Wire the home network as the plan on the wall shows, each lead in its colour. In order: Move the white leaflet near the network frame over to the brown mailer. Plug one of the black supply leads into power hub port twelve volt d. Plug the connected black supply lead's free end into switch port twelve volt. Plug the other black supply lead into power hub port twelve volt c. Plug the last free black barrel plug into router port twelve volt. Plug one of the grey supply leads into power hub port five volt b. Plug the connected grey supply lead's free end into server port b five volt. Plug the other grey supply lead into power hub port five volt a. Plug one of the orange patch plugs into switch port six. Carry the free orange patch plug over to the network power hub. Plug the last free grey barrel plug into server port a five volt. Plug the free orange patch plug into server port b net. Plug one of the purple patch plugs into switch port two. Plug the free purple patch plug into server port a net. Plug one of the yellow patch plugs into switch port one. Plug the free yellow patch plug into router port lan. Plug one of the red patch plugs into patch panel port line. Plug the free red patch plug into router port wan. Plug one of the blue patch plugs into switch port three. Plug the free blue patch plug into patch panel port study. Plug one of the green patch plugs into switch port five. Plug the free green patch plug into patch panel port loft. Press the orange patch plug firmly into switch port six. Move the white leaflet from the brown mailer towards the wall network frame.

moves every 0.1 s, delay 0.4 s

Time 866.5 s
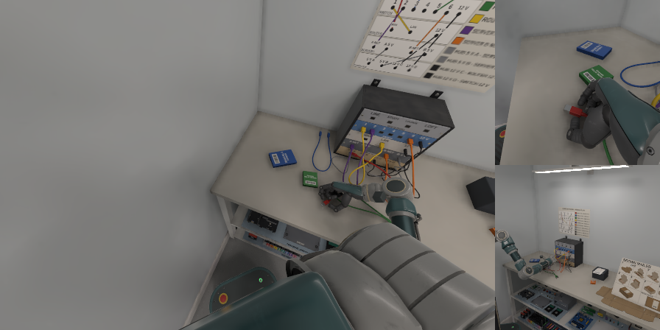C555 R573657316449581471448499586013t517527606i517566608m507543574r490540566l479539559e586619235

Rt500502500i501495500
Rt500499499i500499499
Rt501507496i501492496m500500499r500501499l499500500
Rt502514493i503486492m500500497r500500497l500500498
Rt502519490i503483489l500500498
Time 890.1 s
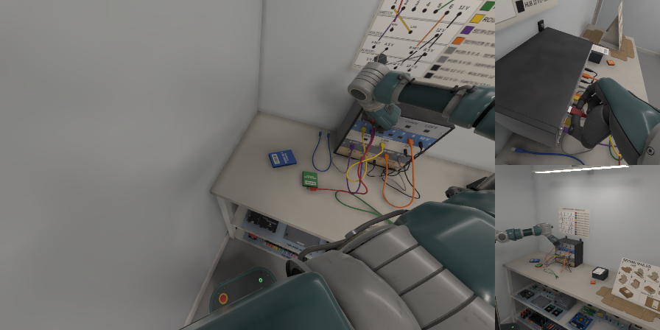C555 R609604368514591538591502459003t518533608i518556608m507545563r490543555l478542551e611540287

R498499495500496500500t501508496i501493496e505509492
Rt500499500i500501500e503505495
hold
Rt499498500i500502500
R499500498t499497500i499502500
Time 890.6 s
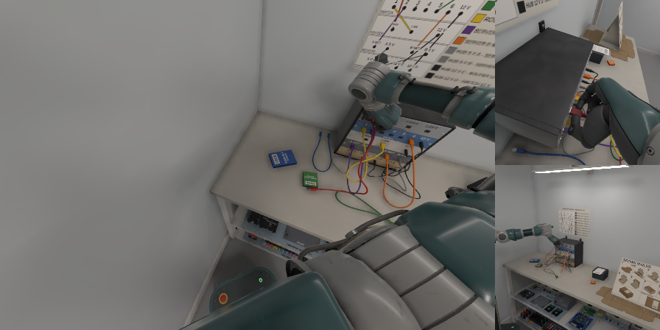C555 R609604368514591538592502461003t518533608i519556608m507545563r490543555l478542551e611541286

Rt499495500i499507499m500500502r500499501l500499501
Rt499497499m500499506r500499502l500500503
Rt500501499i500504500r500499505l501499503
Rt500503499m499500506r500499504l501498506
R499499497m499500506r500498506
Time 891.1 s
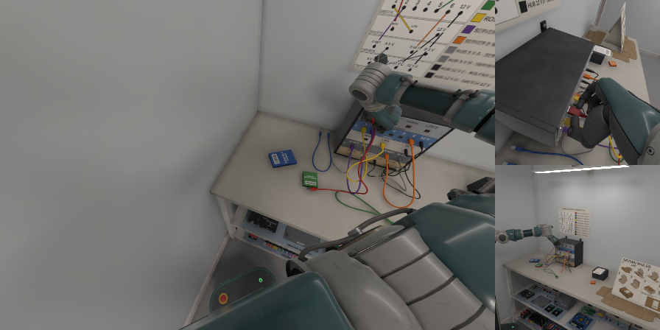C555 R609604367513592538593502462007t518530608i518559608m507545563r490543555l478542551e612543285

R496499492i500499500r500499505l500500503
R494499488r500499504l501500502
R495499489
hold
Rr500500501
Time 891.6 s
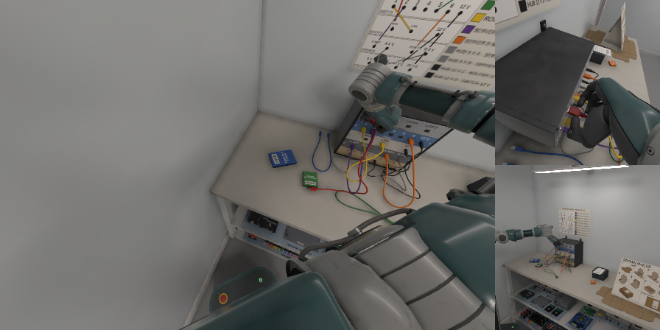C555 R609604367513592538593502462010t518529607i518565608m506544572r490541562l478539557e612543285

Rt500502500i500497500
Rt500505500i500495500
Ri500495500
Ri501495500
Ri501494500
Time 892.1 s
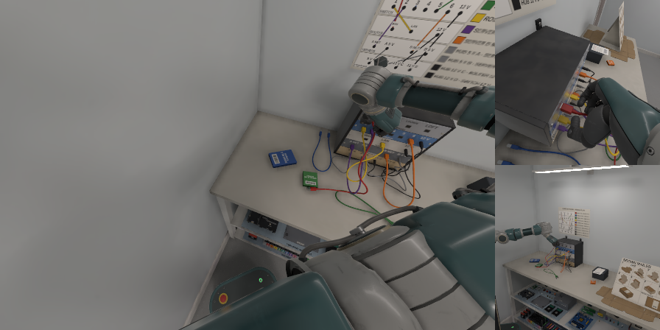C555 R607604364513592538593502462009t518530607i518564608m506544574r490540566l479539559e612538284

Rt500501500i501494500
R500499499t500502499i500494499
Rt500503500i500494499
Rt500504500i501495499
Ri501495498
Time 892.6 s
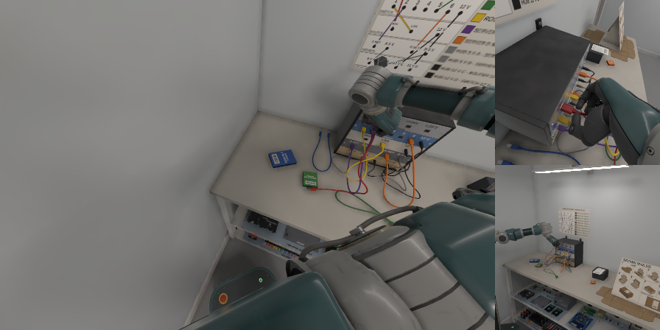C555 R607604364513592538593502462000t518535607i519557608m506544574r490540566l479539559e612538284

Rt500502499
Rt501510494i502490493m500500499r500501499l500500499
Rt503520487i504482486m500500497r500500497l500500498
Rt504526480i506477479l500500497
Ri506478480m500500497r500500497
R499498502501502500500t503524482m500500497r500500497l501501498
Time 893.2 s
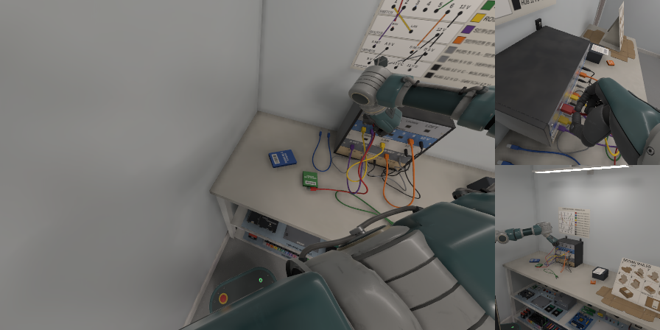C555 R607604364513592538593502462000t518537607i519551609m506544574r490540566l479539559e612538284

R501498504501504500500t503524482i506478480m500500497r500500497l501501498
R502499504500504500500m500500497r500500497l501501498e500518505
R503498504500503500500t503524482m500500497r500500497l500500498e499508504
R503498505500502500500m500500497l500500498e498500504
R502498505500502500500m500500497r499501498l500500498e497496505
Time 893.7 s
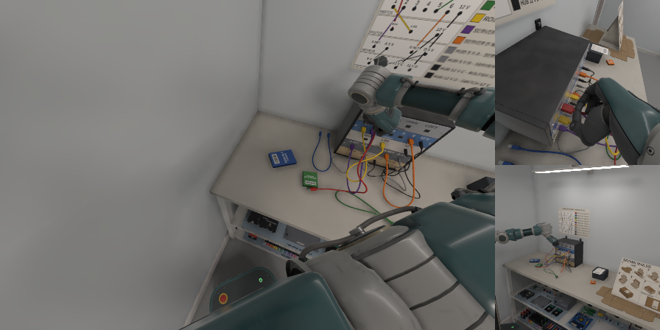C555 R607604364514591538592502461000t519539606i519550608m506544569r491540561l479540555e612539284

R502499506m500501498l500501498
R502500507501501500500m500501498r500501499
R504501508501501500500r500501499
Rl500501499
R505499509r500501499
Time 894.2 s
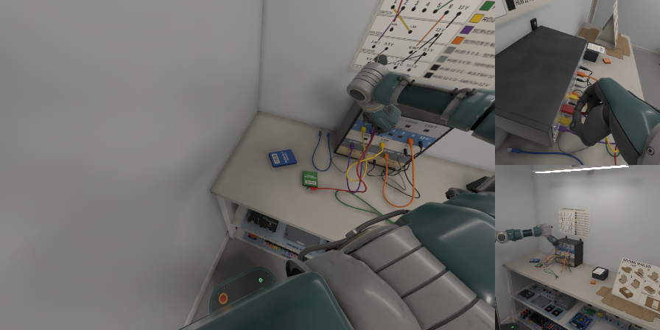C555 R608604366515592537590502457000t518539606i519550608m506544564r490541558l479540552e612542287

R505497510500501500500r500501499
Rr500502499
R504497511
R505498512
R505499511
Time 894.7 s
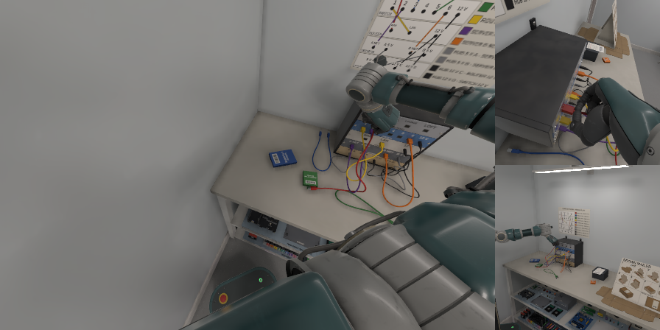C555 R609604367516592537590502456000t518539606i519550608m506545563r490542556l478542551e612542289

R506499509501498500500e502500496
R505499507501495500500e505506492
R503499505501494500500
R502499503500495500500e503497493
R502499503t502517489i504485487m500500502r499499502l500499501e502497495
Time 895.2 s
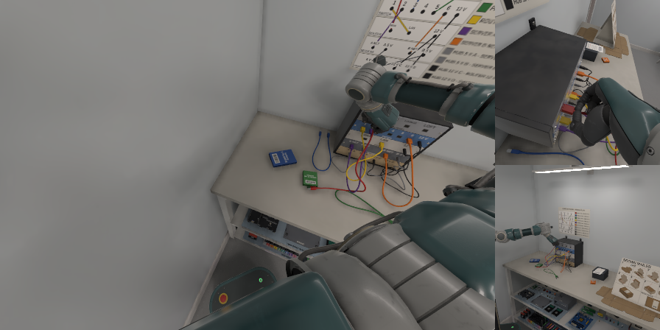C555 R609604367516592536589502455000t518540606i519551608m506545563r490543556l478542550e611540290

Rt500503497i500501496m500499508r500498506l501499503e501500498
Rt499491501i498513499m500499506r500499506l501498507
Rt499488502i498514500m500500508r500499504l500498505
Rt501487503i498514502m500500505r500500502l500499502
Rt501494500m500499503r500500502l500500502
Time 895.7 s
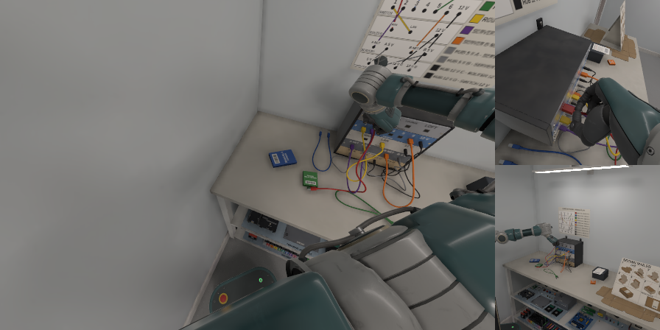C555 R608604366513592538593503462000t518539606i519552608m506544564r490543557l478541551e612540285

Rt501500499i500501501m500500502r500500502
R497497496t500502499i500498500r500500502
R497494494l500500502
R497490492r500499501
R495488487i500499500r500499501
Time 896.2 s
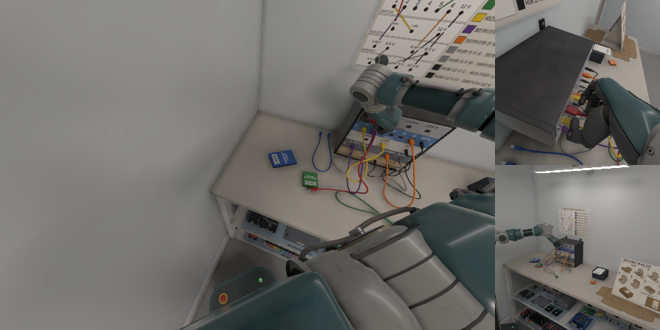C555 R608604366513592538593503462015t518526607i517568608m506543573r490542563l478539557e611540284

R493488483r500499501
R491491478
R491493477
R492495480
R493497485500500500500
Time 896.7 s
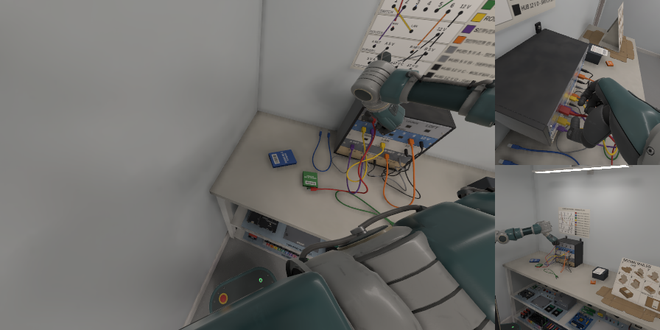C555 R607601362513592538593503462012t517528606i517566608m506543574r490541565l478539560e611535283

R496499491
hold
hold
hold
R497485495t500497500i500503500
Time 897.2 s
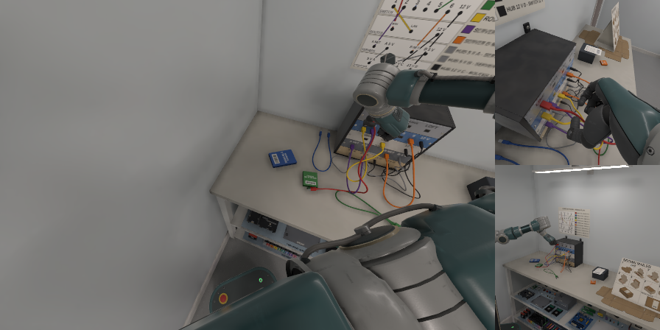C555 R603598353513591538593503462012t517528606i517566608m506543574r490540566l478539560e611525278

R495470492501499500500
R494461491504497502500
R494463490506493505500
R493463491509490507500e498474459
R493466492511489508500e499480456
R495478494508492505500
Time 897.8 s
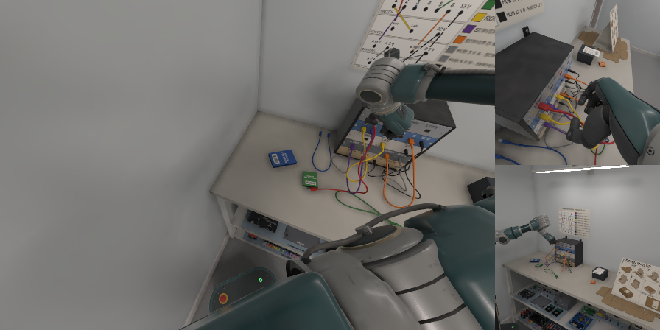C555 R602593352513591538593503463015t517526606i517568608m506544575r490540566l478539560e610521275

R498491497
hold
hold
hold
hold
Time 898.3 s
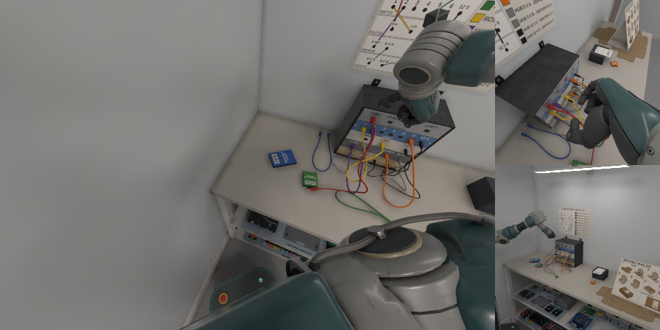C555 R599576349497585552596517478016t517525606i517569608m506544575r490540566l478539560e609510258

R498500499
R494502501499498501500
R486505505498494501500
R477508509496489500500
R468512511495485500500
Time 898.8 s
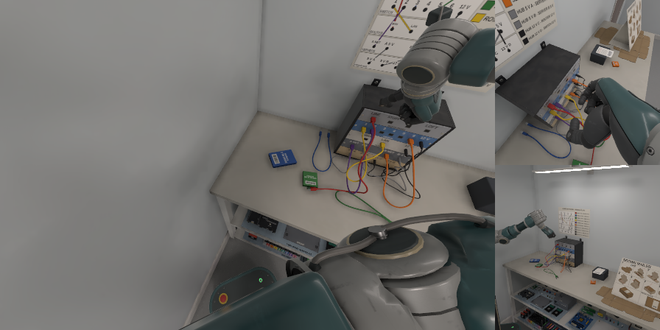C555 R599576349497585552596517478016t517525606i517569608m506544575r490540566l478539560e609510257

R459515513493481501500
R452518513493477502500
R446521511492473503500
R441522508493471504500
R438522504493469504500
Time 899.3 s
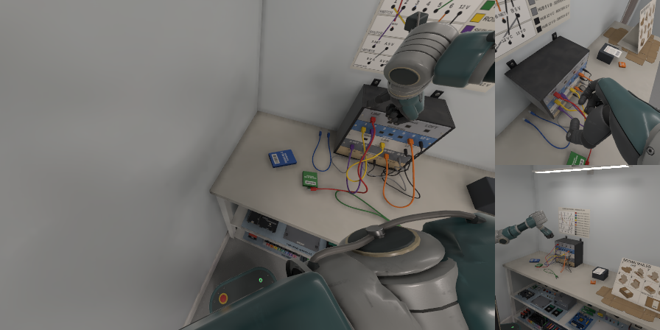C555 R590579352489588547598517491016t517525606i517569608m506544575r490540566l478539560e610513263

R438521500494468505500
R441519496495468507500
R445516493497469508500
R452513491499470509500e499554510
R461511490501473509500
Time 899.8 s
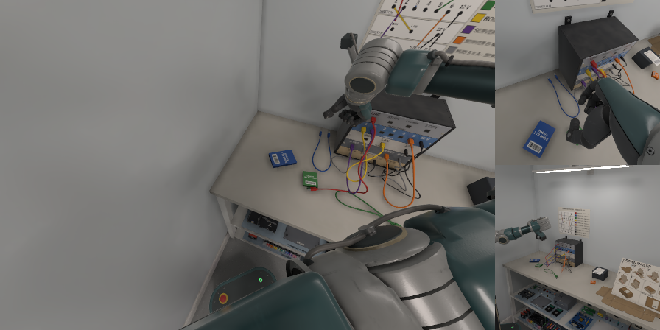C555 R562590356468591524591523534016t517525606i517569608m506544575r490540566l478539560e612529278

R471507490503476509500
R483506489505479509500e496571485
R497507489506483508500e495568473
R507508489507487506500
R516510488507490504500
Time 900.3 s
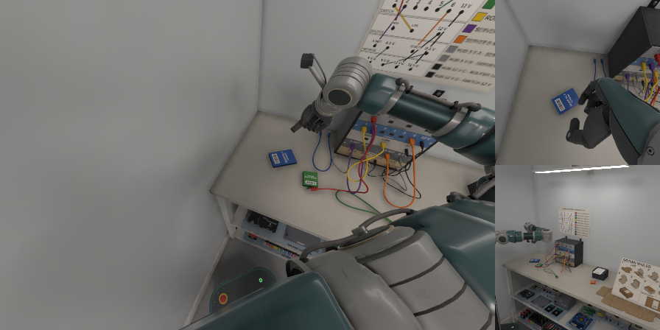C555 R536597352450586497557536573016t517525606i517569608m506544575r490540566l478539560e612553285

R524509488507493502500
R530510487507496501500
R533511485507498499500
R535512484506500497500
R534511484504501496500
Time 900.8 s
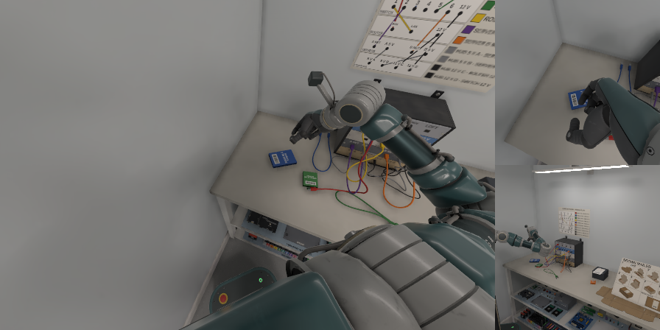C555 R535601347441580490529533590016t517525606i517569608m506544575r490540566l478539560e610585273

R531510484503501496500
R527508485503501496500
R522507487502502496500
R516505490501501497500
R509503494500501498500
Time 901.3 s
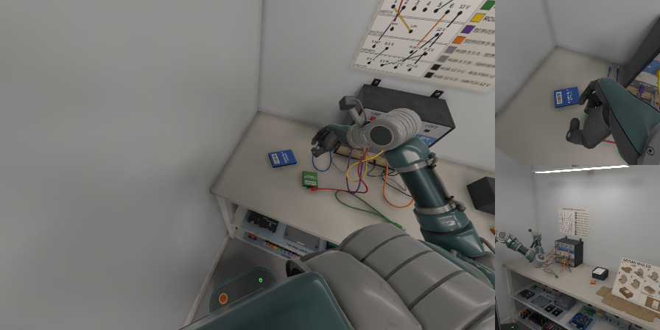C555 R552607340443582497527522594016t517525606i517569608m506544575r490540566l478539560e605600251

hold
R500500500500500499500
hold
hold
hold
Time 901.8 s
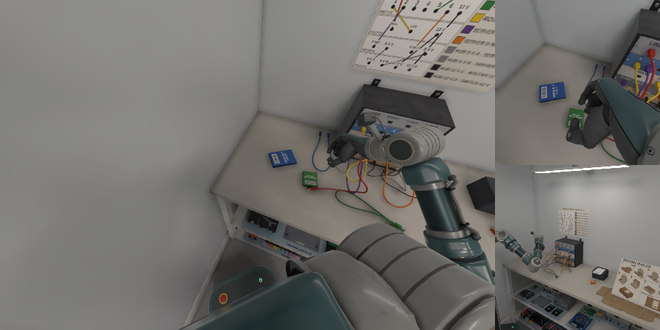C555 R563610335447585501530518594016t517525606i517569608m506544575r490540566l478539560e602603240

hold
R502511496502500500500t500501500i500499500
R505524494503500499500
R509536490505500498500
R511541490506500498500
R511546489506500498500
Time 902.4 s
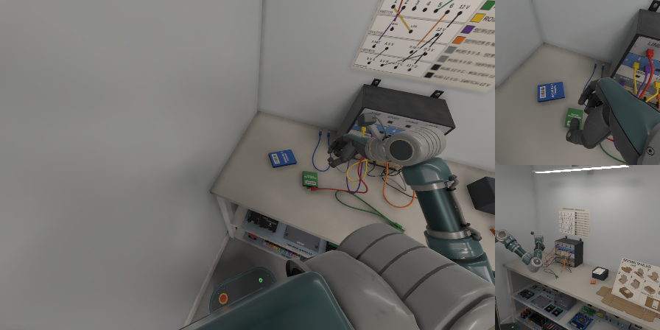C555 R563611335448585501530517594016t517525606i517569608m506544575r490540566l478539560e602603240

R511545489506500498500
R511544490507500497500
R511542492506499497500
R510536497504498498500
R510530501502497500500
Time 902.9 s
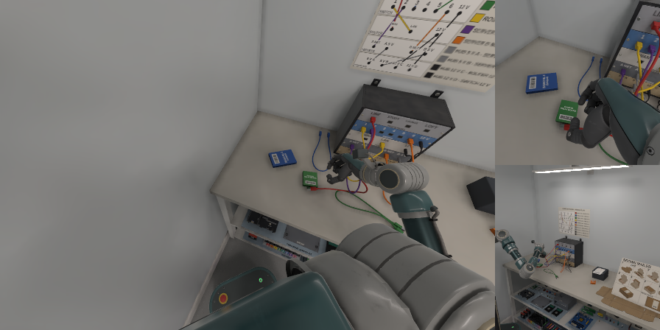C555 R568630331450586509530508595015t517526606i517568608m506544575r490540566l478539560e593609225

R509525505500497500500
R507522505500496500500
R504518504500496500500
R501515499500497500500
R497509490500497499500
